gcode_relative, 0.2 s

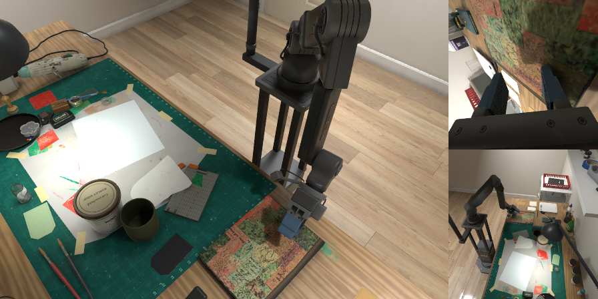R 362 272 50, 76 8 -64, -64 -7 -77, 49. Camera 725 417 768, -45 -46 -76, -71 70 0

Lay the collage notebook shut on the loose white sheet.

G91 G1 X-3.7 Y1.4 Z-2.6 A0.0 B0.0 C0.0 S50.0
